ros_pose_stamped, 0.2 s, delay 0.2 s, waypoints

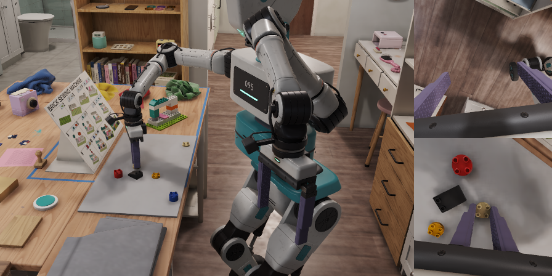R 429 -328 29, 0 0 -100, -16 -99 0, 27. L 354 471 287, 0 0 -100, 0 -100 0, 128. Base. Camera 838 1064 861, -41 -79 -45, -89 45 1
right_pose: {position: {x: 0.4293, y: -0.3276, z: 0.0287}, orientation: {x: 0.997, y: -0.078, z: 0.002, w: 0.001}}
right_gripper: {position: 0.0270}
left_pose: {position: {x: 0.3545, y: 0.4709, z: 0.2867}, orientation: {x: -1.000, y: 0.001, z: 0.000, w: 0.001}}
left_gripper: {position: 0.1280}
base: {forward: 0.0000, left: 0.0000, turn_left: 0.000}

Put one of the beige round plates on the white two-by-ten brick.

right_pose: {position: {x: 0.4137, y: -0.3472, z: 0.0496}, orientation: {x: 0.997, y: -0.078, z: 0.002, w: 0.001}}
right_gripper: {position: 0.0005}
base: {forward: 0.0001, left: -0.0001, turn_left: -0.001}
